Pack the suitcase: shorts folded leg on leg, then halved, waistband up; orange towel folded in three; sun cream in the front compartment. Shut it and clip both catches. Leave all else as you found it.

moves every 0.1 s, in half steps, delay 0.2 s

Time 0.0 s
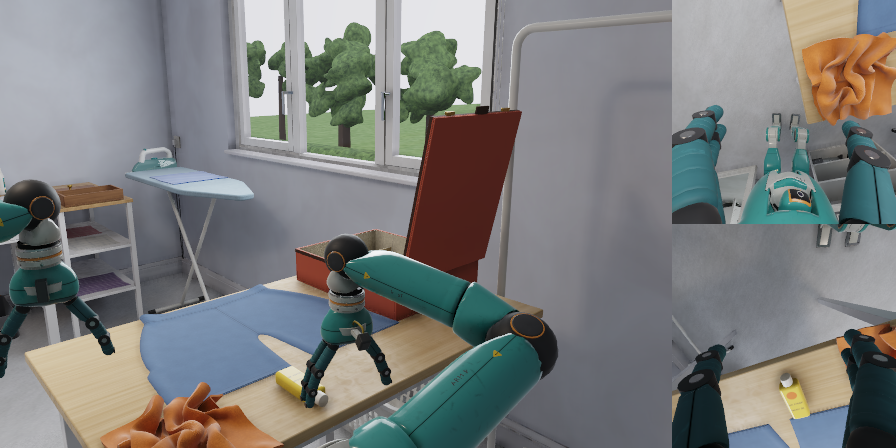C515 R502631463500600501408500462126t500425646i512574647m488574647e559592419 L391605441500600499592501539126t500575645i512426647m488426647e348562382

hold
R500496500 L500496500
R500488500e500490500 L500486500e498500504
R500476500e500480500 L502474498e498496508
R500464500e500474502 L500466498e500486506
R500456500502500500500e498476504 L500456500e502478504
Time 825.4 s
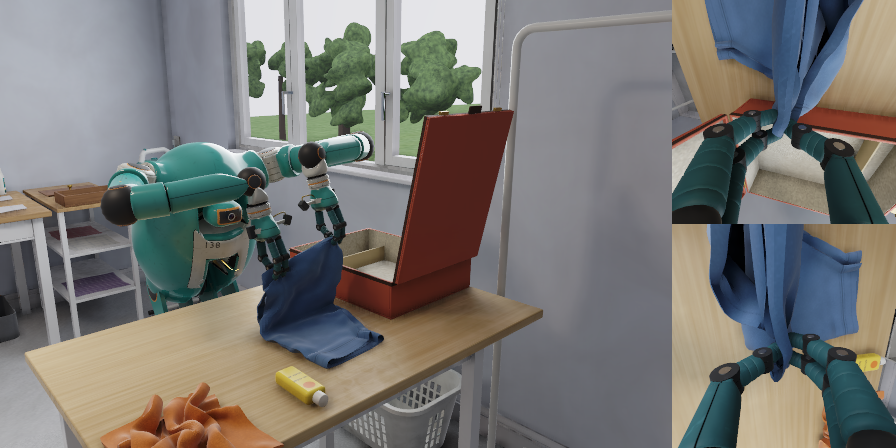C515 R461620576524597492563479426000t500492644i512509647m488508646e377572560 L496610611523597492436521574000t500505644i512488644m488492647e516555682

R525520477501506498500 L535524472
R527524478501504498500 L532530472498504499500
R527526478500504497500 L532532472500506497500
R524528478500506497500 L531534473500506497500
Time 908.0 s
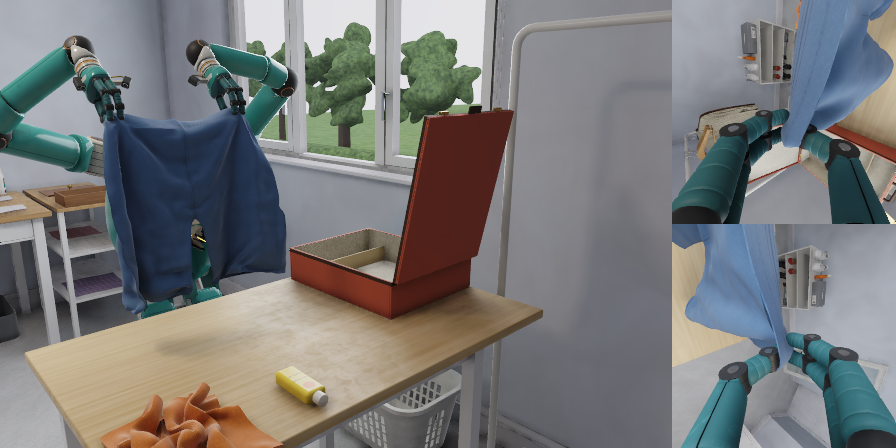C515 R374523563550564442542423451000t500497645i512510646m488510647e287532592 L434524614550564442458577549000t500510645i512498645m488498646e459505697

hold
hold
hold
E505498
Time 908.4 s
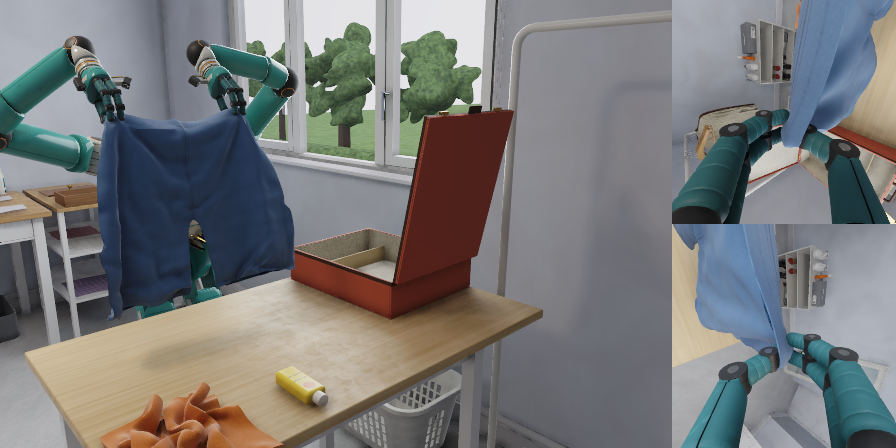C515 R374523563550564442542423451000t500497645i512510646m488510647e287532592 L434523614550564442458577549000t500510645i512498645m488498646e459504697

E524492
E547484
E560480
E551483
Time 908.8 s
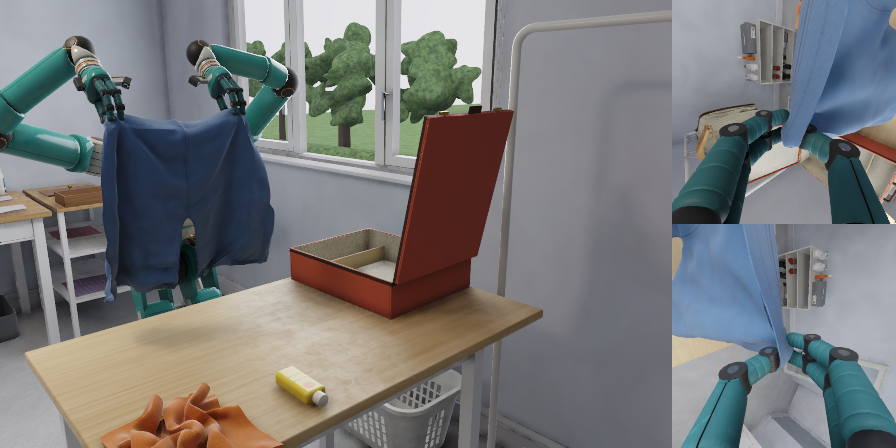C515 R374523563550564442542423451000t500497645i512510646m488510647e287532592 L434524614550564442458577549000t500510645i512498645m488498646e459505697

hold
hold
hold
L499498502
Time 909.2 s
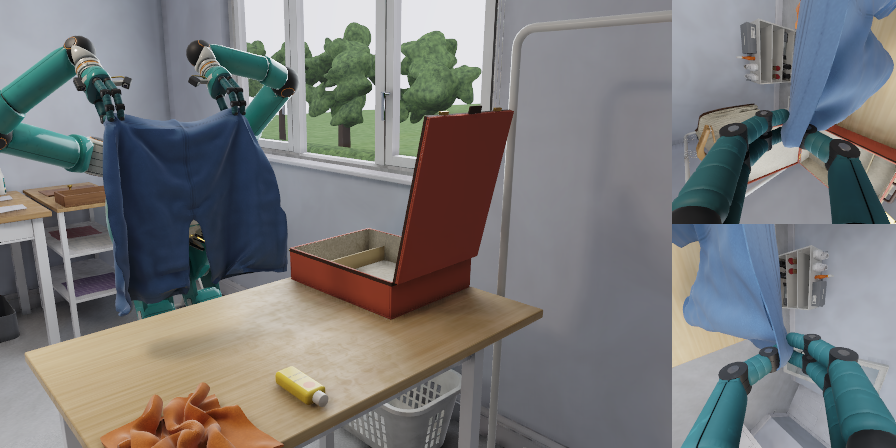C515 R374523563550564442542423451000t500497645i512510646m488510647e287532592 L434524614550564442458577549000t500510645i512498645m488498646e459505697

hold
hold
hold
hold
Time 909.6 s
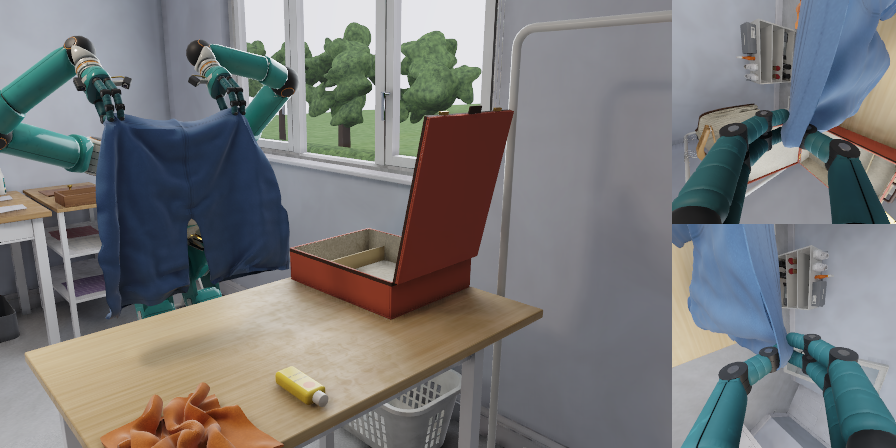C515 R374523563550564442542423451000t500497645i512510646m488510647e287532592 L434523614550564442458577549000t500510645i512498645m488498646e459504697

hold
hold
hold
hold
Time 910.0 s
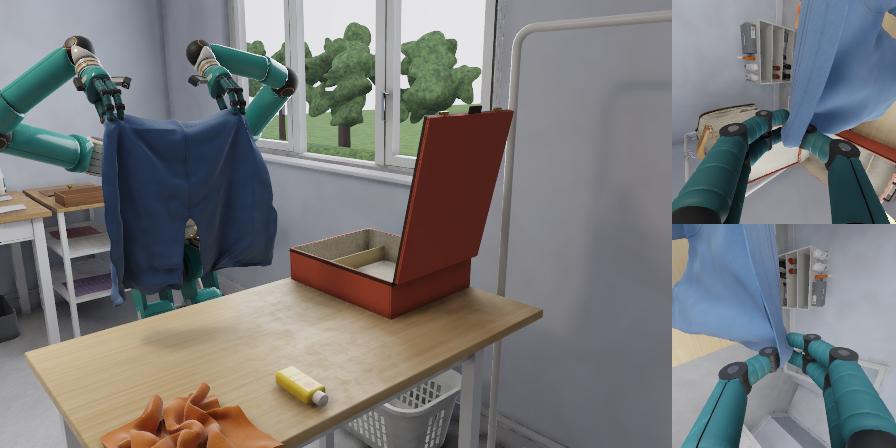C515 R374523563550564442542423451000t500497645i512510646m488510647e287532592 L434523614550564442458577549000t500510645i512498645m488498646e459504697

hold
hold
hold
hold
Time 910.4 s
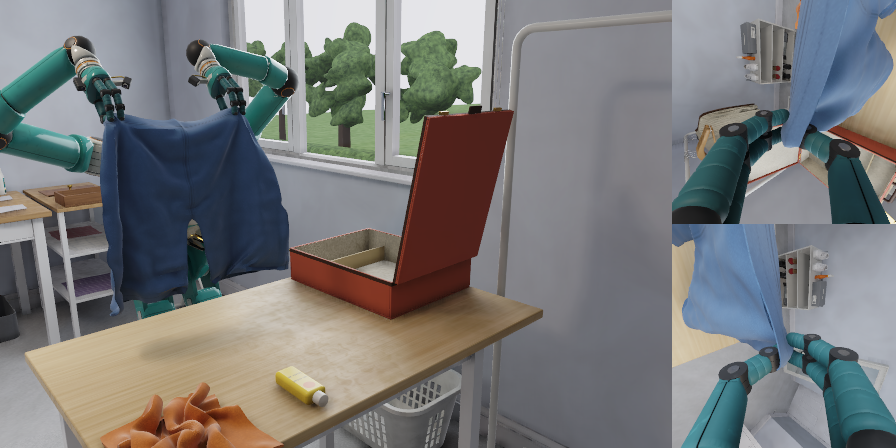C515 R374523563550564442542423451000t500497645i512510646m488510647e287532592 L434523614550564442458577549000t500510645i512498645m488498646e459504697

hold
hold
hold
hold
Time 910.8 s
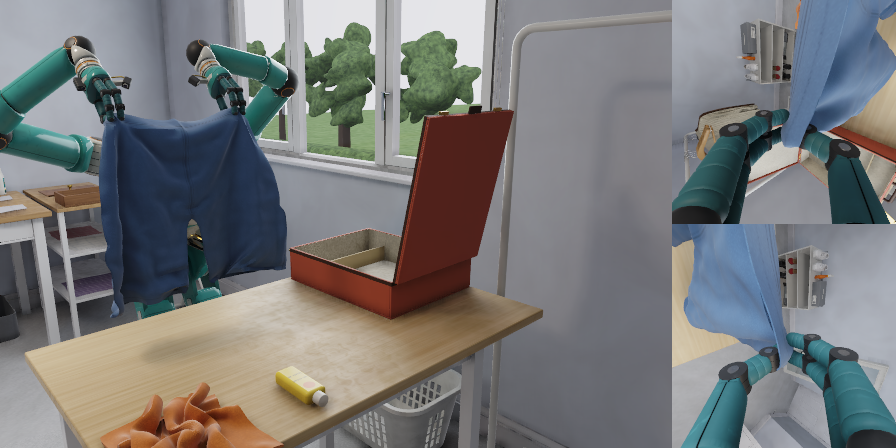C515 R374523563550564442542423451000t500497645i512510646m488510647e287532592 L434523614550564442458577549000t500510645i512498645m488498646e459504697

hold
hold
hold
hold
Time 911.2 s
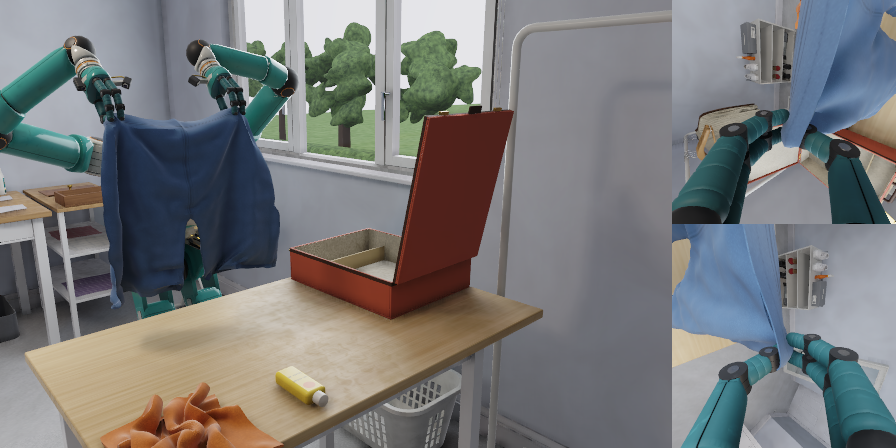C515 R374523563550564442542423451000t500497645i512510646m488510647e287532592 L434523614550564442458577549000t500510645i512498645m488498646e459504697

hold
hold
hold
hold
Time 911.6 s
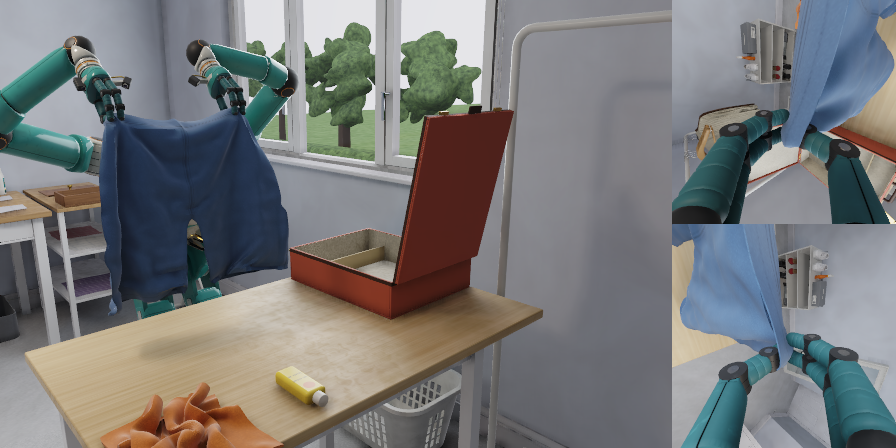C515 R374523563550564442542423451000t500497645i512510646m488510647e287532592 L434523614550564442458577549000t500510645i512498645m488498646e459504697

hold
hold
hold
hold
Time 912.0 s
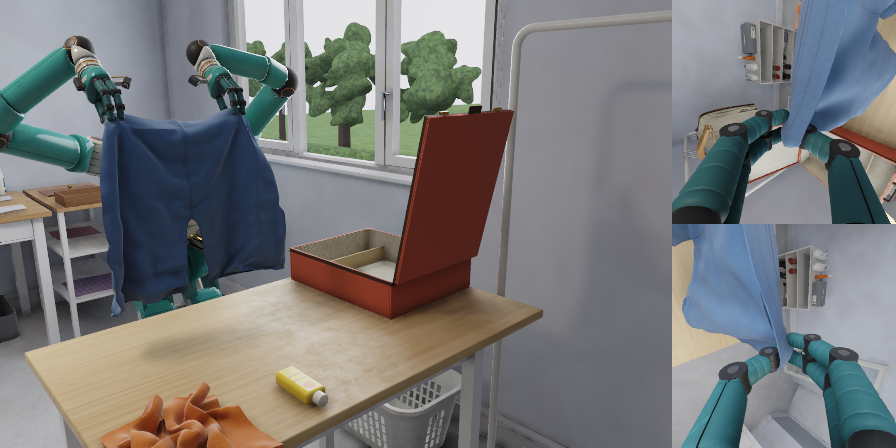C515 R374523563550564442542423451000t500497645i512510646m488510647e287532592 L434523614550564442458577549000t500510645i512498645m488498646e459504697

hold
hold
hold
hold
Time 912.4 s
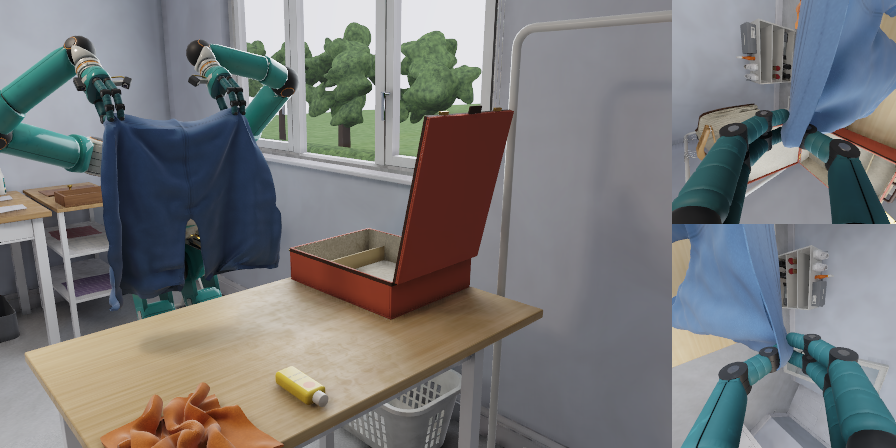C515 R374523563550564442542423451000t500497645i512510646m488510647e287532592 L434523614550564442458577549000t500510645i512498645m488498646e459504697

hold
hold
hold
hold
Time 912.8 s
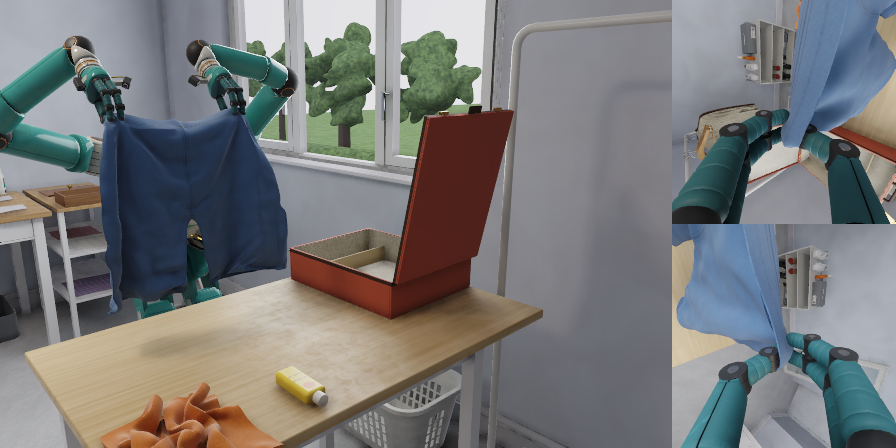C515 R374523563550564442542423451000t500497645i512510646m488510647e287532592 L434523614550564442458577549000t500510645i512498645m488498646e459504697

hold
hold
hold
hold
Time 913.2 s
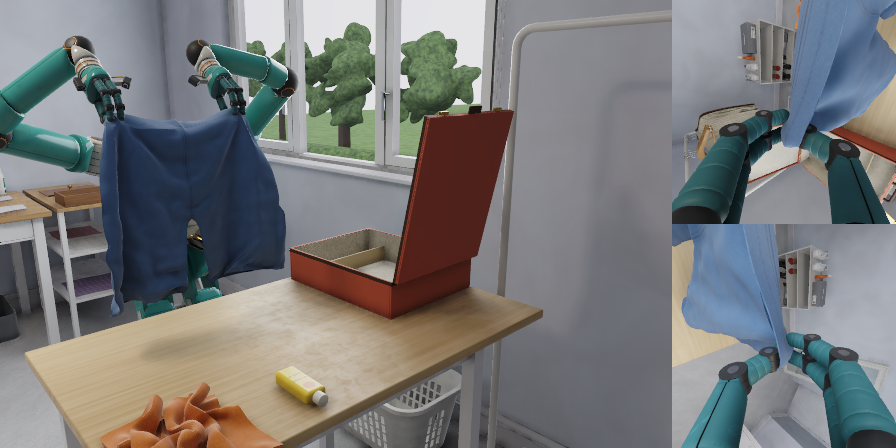C515 R374523563550564442542423451000t500497645i512510646m488510647e287532592 L434523614550564442458577549000t500510645i512498645m488498646e459504697

hold
hold
hold
hold
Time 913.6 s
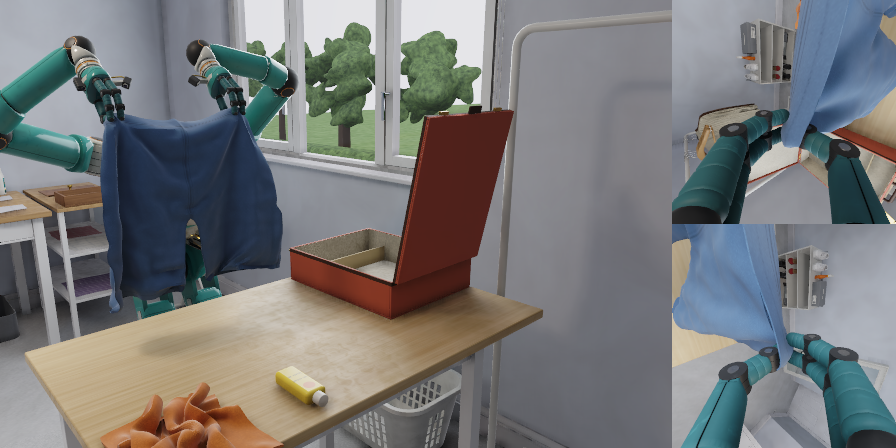C515 R374523563550564442542423451000t500497645i512510646m488510647e287532592 L434523614550564442458577549000t500510645i512498645m488498646e459504697

hold
hold
R498500520502500501500 L498502520502500501500
R496504542504500505500 L497504540504500505500e511486529
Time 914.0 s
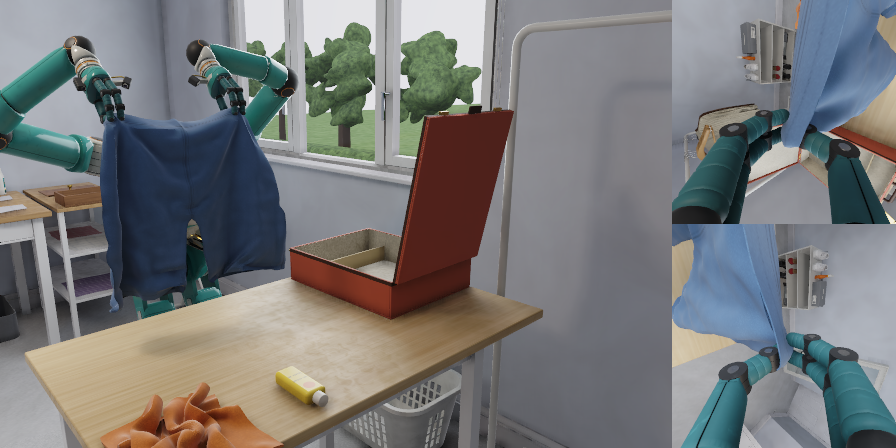C515 R374523563550564442542423451000t500497645i512510646m488510647e287532592 L434523614550564442458577549000t500510645i512498645m488498646e459504697

R496510562507500509500 L497510561509500508500e512480542
R496518574510500511500 L493518575513500510500e519486546
R493524575513500510500 L491524574512500512500e518484552
R491530567515500511500 L491532567512500512500e515488546
